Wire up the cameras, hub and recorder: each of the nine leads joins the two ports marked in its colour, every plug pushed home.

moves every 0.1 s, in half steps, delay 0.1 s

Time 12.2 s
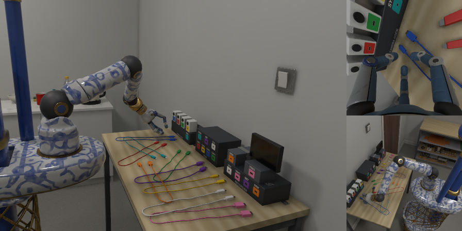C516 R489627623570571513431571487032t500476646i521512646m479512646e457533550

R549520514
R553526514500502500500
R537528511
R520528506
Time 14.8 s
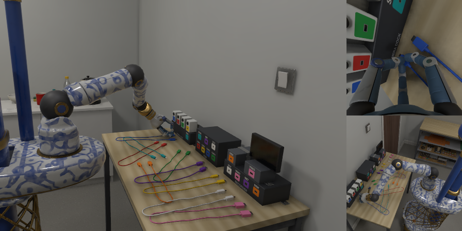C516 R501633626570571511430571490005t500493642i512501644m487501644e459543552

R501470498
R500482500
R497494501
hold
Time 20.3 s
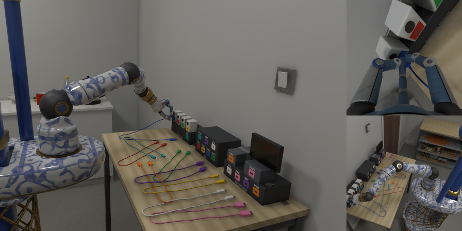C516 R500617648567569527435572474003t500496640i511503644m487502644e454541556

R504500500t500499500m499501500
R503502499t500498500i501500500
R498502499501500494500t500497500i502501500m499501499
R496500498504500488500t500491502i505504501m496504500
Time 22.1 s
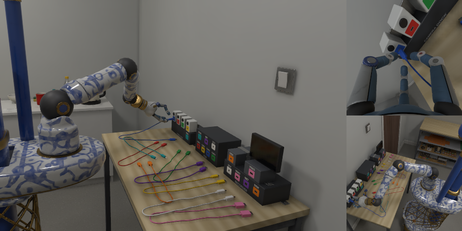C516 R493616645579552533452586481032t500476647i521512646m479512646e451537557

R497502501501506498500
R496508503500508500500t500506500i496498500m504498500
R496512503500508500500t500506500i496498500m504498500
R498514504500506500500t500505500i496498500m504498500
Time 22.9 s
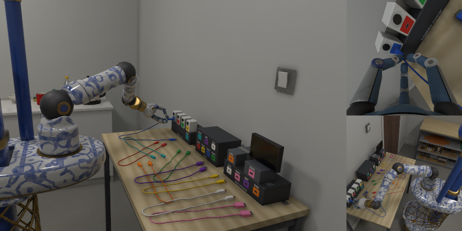C516 R493619646582551527451586484010t500490647i512507647m488507647e449541561

R502500501t500505500i496497500m505498500
R504496500500500496500i496497500m505498500
R506496501501498494500t500503500i496497500m505497500
R504496500505496487500t500506499i495497499m506496499
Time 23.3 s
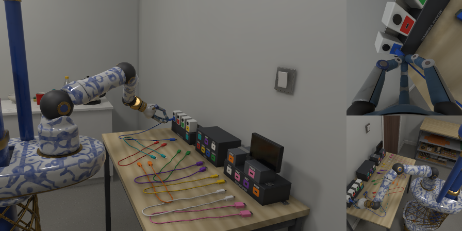C516 R493619646583550527453587484002t500494648i509505647m492505648e449542561

R505496498509492478500i494496499m506496499
R503498499510490472500t500505498i495497498m505496497
R503500499510490472500t500509495i490494495m510493494
R506498501507494481500t500510495i490493494m511492493
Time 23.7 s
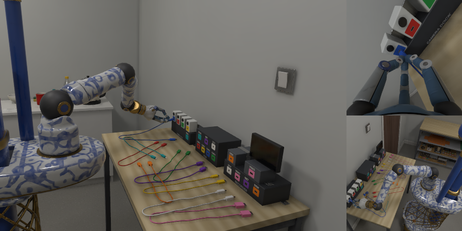C516 R494618646587536533466593487000t500495649i508505648m493505649e448543562

R512496504
R518494505t500506497i493494496m509494495
R521496504t500508495i490492493m512492493
Ri490492494m512492493
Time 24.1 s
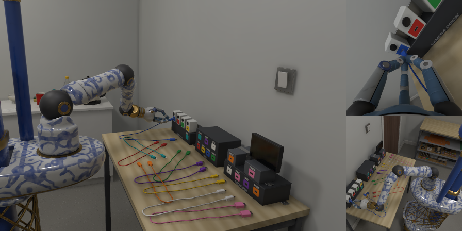C516 R494618647588529537474596489000t500497648i508507648m492506649e447544563

Rt500508496
R520498501
hold
R521496499
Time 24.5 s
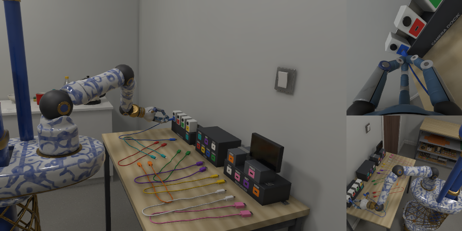C516 R494618647588529537473596489000t500497647i507507648m492506649e447544563

R522492496
R524488492
R526488493
R527490496
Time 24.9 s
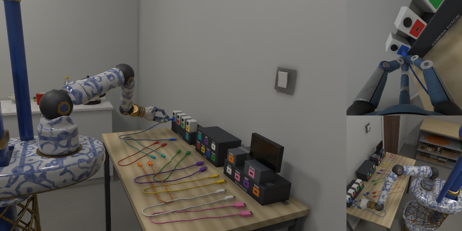C516 R494617646588529538473596489000t500498647i507508648m491507649e448543563

hold
hold
hold
hold
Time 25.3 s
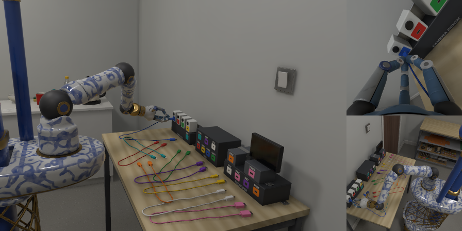C516 R495616646588529538473596489000t500498647i507507648m492506648e448542562

R522506500
R521510502
R523510503
hold
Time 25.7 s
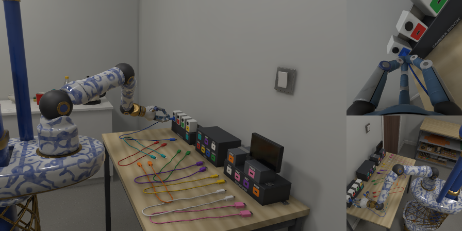C516 R495616646588528537474596489000t500496648i507505648m492505648e448543562

hold
hold
hold
hold
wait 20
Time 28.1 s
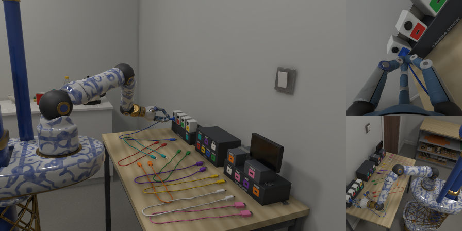C516 R495616646588528537474596489000t500496648i508505648m492504648e448543563

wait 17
R509504500
R495500497500500500500t500504497i494496496m507496496
R489500494t500493499i503501498m498501498
R488498494t500483499i511505498m490506498
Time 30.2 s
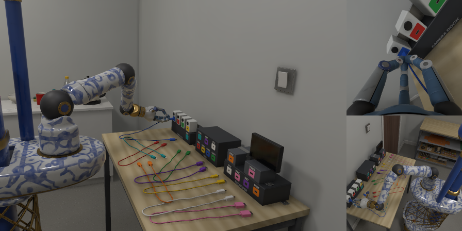C516 R495616645588528537474596489000t500495648i507505648m492504648e448543562

R483494493t500483499i512506499m488507499
R481490493m489507500
R478478491m494504501
R476468490m498501500
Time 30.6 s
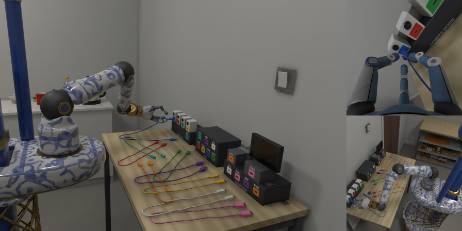C516 R491615644588528537474596489027t500478647i518510646m481511646e447541562

R478478482498502504500
R482494470497506510500t500498500i502501500m498501500
R491506439492514523500
R503512407487522538500t500498500
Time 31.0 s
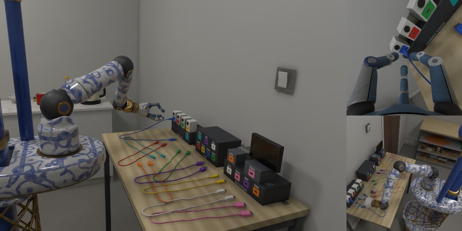C516 R486611638588534534468594488030t500477647i520511646m480512647e447535560

R518522388485528551500
R527530388486530553500
R523542417490522540500
R513552448495514527500
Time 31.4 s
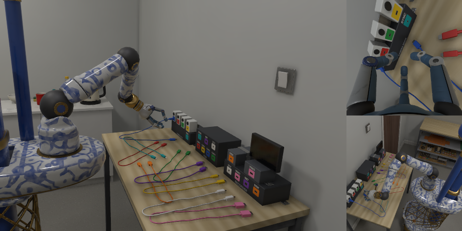C516 R490617615575564514437577489033t500475647i521512646m478512647e455525546

R508546477
R504534493
R501518498499502502500
hold
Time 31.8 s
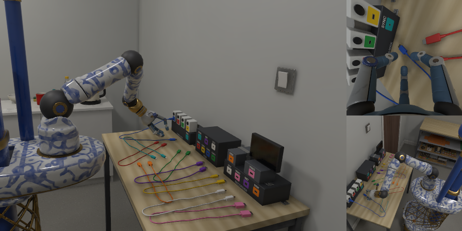C516 R491626611570570510430571491033t500475647i521512646m478512647e459528544

hold
R514506503
R532514508500498500500
R546522511
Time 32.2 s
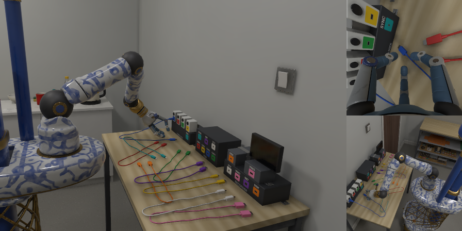C516 R493628611570571510430571491033t500475647i521512646m478512647e459529544

R551526511e519536499
R535530507
R517528502
R504518500
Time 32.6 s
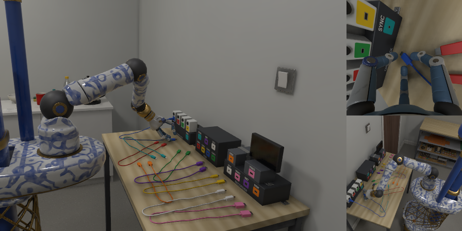C516 R502634613570571510430571490033t500475647i521512646m478512647e462536544

R501512498
Ri501503501
Rm499505502
Ri502505502m499506502
Ri502506502m499507502
R503508499i502507502m499508502
R505508503
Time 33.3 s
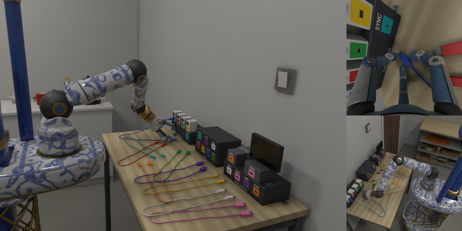C516 R502635613570570510430571491031t500475647i521509645m479509646e463537545

R507508504500502500500t500503500i499504502m502505502
R507510504t500508500i494499501m506499501
R504512500t500512500i490497501m509497501
Rt500511500i490497501m509497501
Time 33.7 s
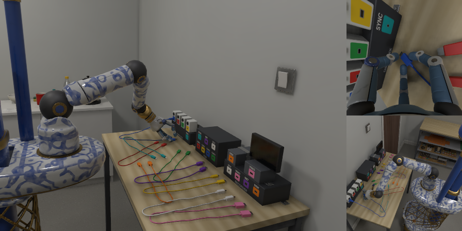C516 R502635614570570510430571491023t500480647i518507646m483507646e463538545

R503508499t500502499i497502500m503501500
Rt500503497i493500496m507500496
Rt500506495i487498492m513497492
R502506501t500509494i484496491m516496491
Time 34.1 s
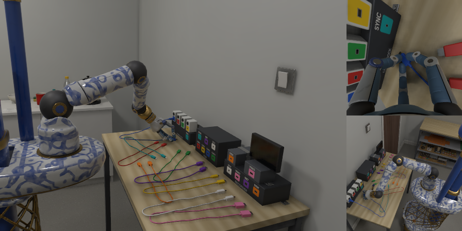C516 R503636614570570510430571491012t500487645i515503645m486503645e463538545

R500504500t500507496
R500498500t500503498
R500492500t500501500
R500476500
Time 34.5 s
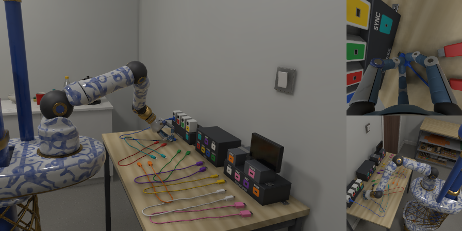C516 R503636614570570510430571491007t500494641i514502644m487502644e463539545

R498464499
R498462499
R500470500
R500482500499502502500i484498493
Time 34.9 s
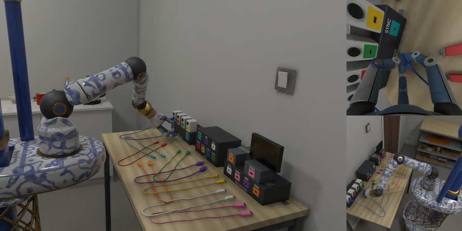C516 R503629614570570510430571491007t500493642i514502644m487502644e462534544

hold
R500498500
Ri484498492
R501498498m516498492
R504494488500498500500
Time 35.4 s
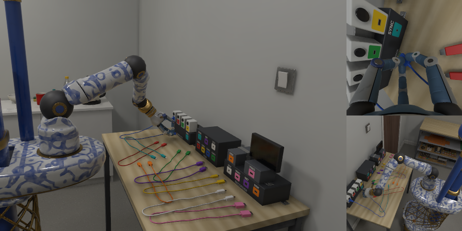C516 R503628614570571509430570491007t500493642i514502644m487502644e462533543

R508486472499496497500
R516474448501494498500
R524470424500492500500
R530476400500490500500m516499492
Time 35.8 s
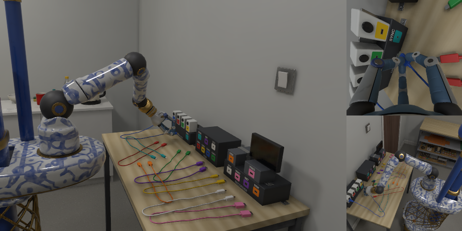C516 R505624608570570511431571490007t500493642i514502644m487502644e463528538

R534486387498490499500e512452407
R539494378498488499500t500500501
R540500372500486500500
R538502371500486500500
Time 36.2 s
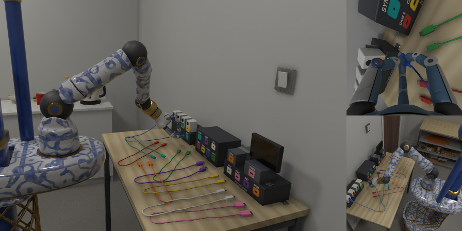C516 R512620585570569517433572483007t500493642i514502644m487502644e465517518

R537504373500488500500i483498492
R537508382500488500500t500500499m517498492
R537516395500488500500
R537526425500492500500
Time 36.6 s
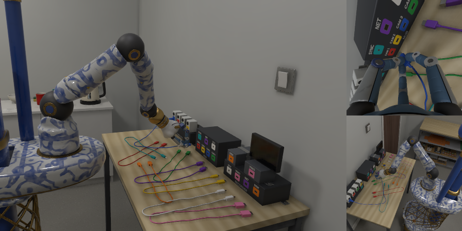C516 R521621558568569525435572477007t500494642i514503644m487502644e465512496

R541532456500494500500m517499492
R542530488
R539524507t500500501
R530514511
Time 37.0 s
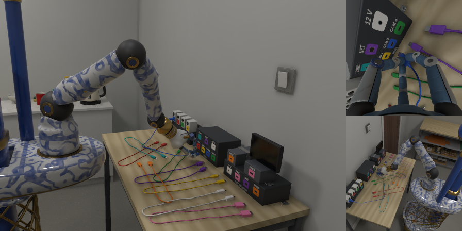C516 R529627547567569528436573474007t500493641i514503644m487502644e468517486

R519506507
R509502505i483498492
hold
R502500501
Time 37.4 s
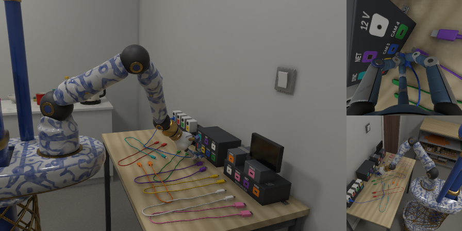C516 R534630549567569528436573474007t500493642i514503644m487502644e470521487

hold
hold
hold
R503496504
R510494507500498500500
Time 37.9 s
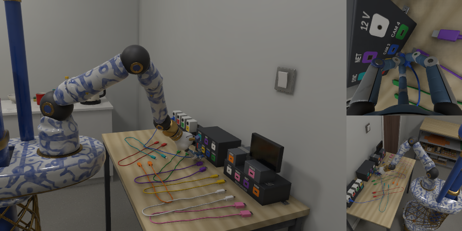C516 R534630549567569528436573474007t500493642i514503644m487502644e470521487

R513492509t500499500i483499491
R513492509497498501500
R511496508
R513498505500500500500
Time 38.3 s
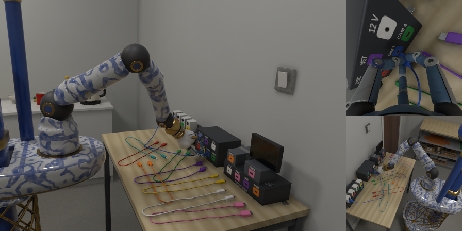C516 R537628551566569528436572472007t500493642i514503644m487502644e470520490

R512500504i483498492
R509500505t500502499i486496494m515497493
R509498505
R512498504
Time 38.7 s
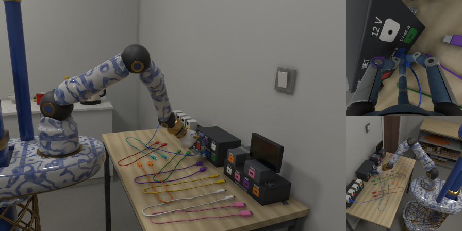C516 R539628552566570528436572473007t500493642i514504644m486502644e470520491

R512500504i486495493
Ri486495493
hold
hold
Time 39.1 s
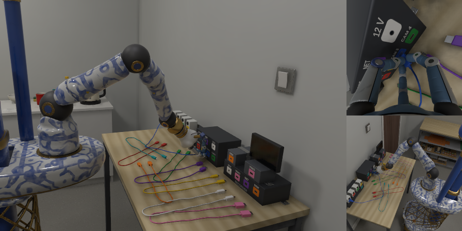C516 R539628552566570528436572473007t500494641i514505644m486503644e470520491

R509500500508500502500t500502498i484494491m517495491
R512500499513500505500
R511500501504500500500
R510500503489500494500t500501500m518495490
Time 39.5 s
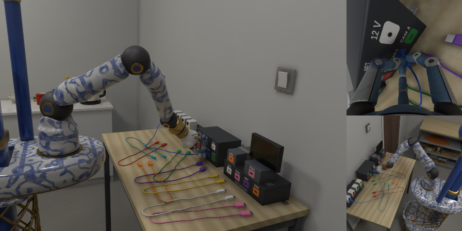C516 R540628552564570532434572476006t500496640i513505643m486503645e471521488

R509500505482500491500i485494493m519495490
R509498505484500492500
R508500502496500498500
R509502500510500503500i484493492
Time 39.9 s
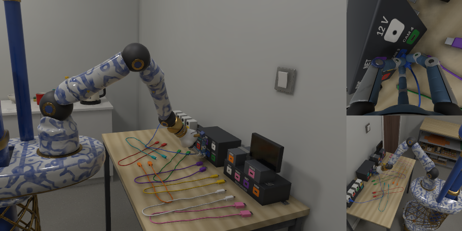C516 R539628552567570525438572469006t500496640i513505644m486502644e470519494

hold
hold
hold
hold
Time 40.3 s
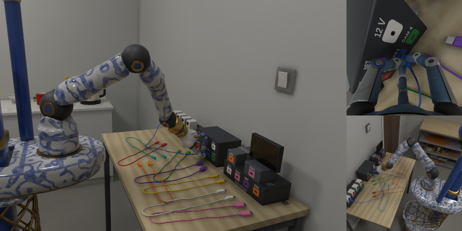C516 R540628552566569528436572472006t500496640i513505644m486502644e470520492

R511502501t500502499i482492490m521495489
R513502500t500503498i481491489m523494487
R515502501i480491488
R517502502
R517502502
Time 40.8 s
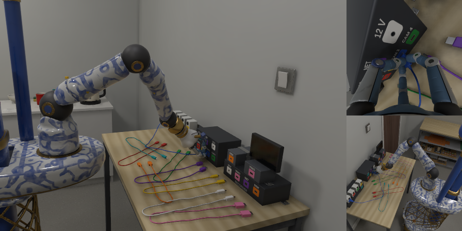C516 R540628552566570529436572472005t500496640i513505644m486503644e471520492

Rt500503498m522493487
hold
hold
R508500502500500500500t500501499i490495495m512496494
R504500502t500500501i500499500m501500500
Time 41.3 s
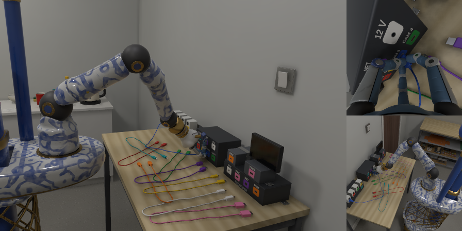C516 R540628552566570529436572472005t500497639i512505643m485503644e470520492

R504500502t500499500i501501500m500501500
R502500501t500498500i501501500m499501500
R500502500503500495500t500497500i501501500m499501500
R498502499504500488500t500496501i502501500m498501500
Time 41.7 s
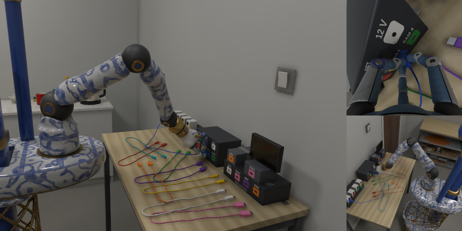C516 R540628553566569529437572472009t500496639i515507644m484504645e470520492

R495500497506500485500t500488504i507505501m494506501
R493498496507500481500t500485505i508506502m494508501
R488496494509500482500t500485505i506505502m496507501
R484496492508502484500t500490504i502502502
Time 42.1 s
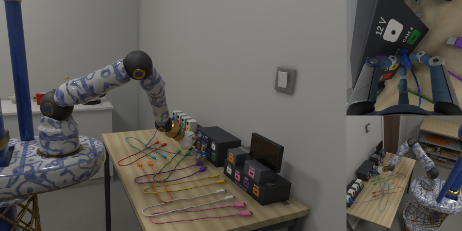C516 R539627552574560531445580476027t500483643i521511645m479510646e473525486

R480498490506502488500m500502501
R476500490506500489500t500497501
R478502491504500493500
R481504493
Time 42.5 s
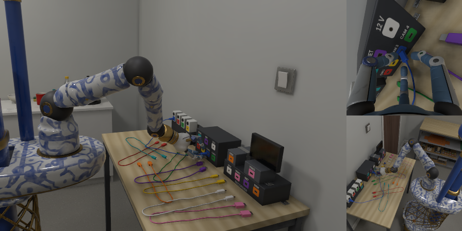C516 R535626550579551533453586480034t500476646i522512647m478513647e474529480

hold
R496500498
hold
R500500500
R500500500500502500500t500502500i497499500m503499500
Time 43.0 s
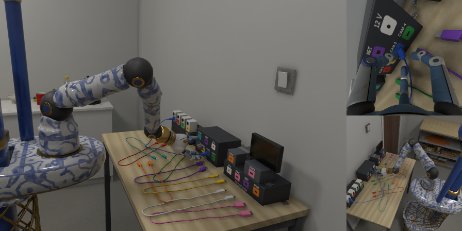C516 R533627549579551533453586481034t500475646i522512647m478513647e474530479

R499500502500508500500t500504500i495498500m505497500
R497502505500516500500
R496504507500522500500t500504501i495497500m505497500
R496506507500524500500t500504501i495497500m505497500
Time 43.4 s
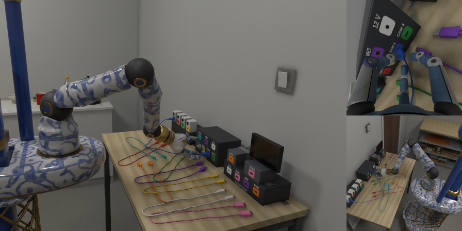C516 R533627549582551527451586485026t500479646i518511647m482510647e475530482

R497508505500522500500t500505500m505497500
R497508505498516499500t500506500i495497500m505497500
R501504503498510499500t500506500i495497500m505497500
R501502503500506500500t500505500i495497500m505497500
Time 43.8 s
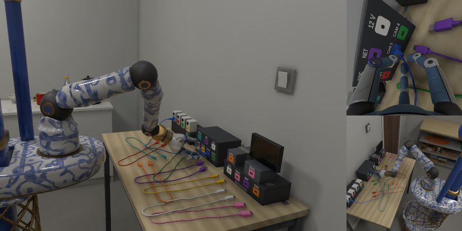C516 R532629550585551515450586491014t500484647i513508647m487507647e477533489

Rt500506500i495497500m505497500
R500500500t500506500i495497500m505497500
R503500499t500506499i495497499m506497499
R504498500t500504499i494496499m506496499
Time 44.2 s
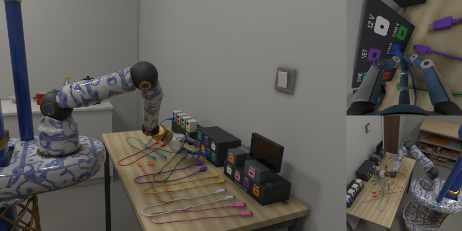C516 R532629550585551514449586492002t500491647i508505648m492505648e477534490

R506498501501498498500t500500499i495497499m503498499
R509498500501494494500t500506497i492495495m508495495
R511500497501486485500t500507497i490494494m511493494
R512502495506478476500t500507497i490494493m511493493
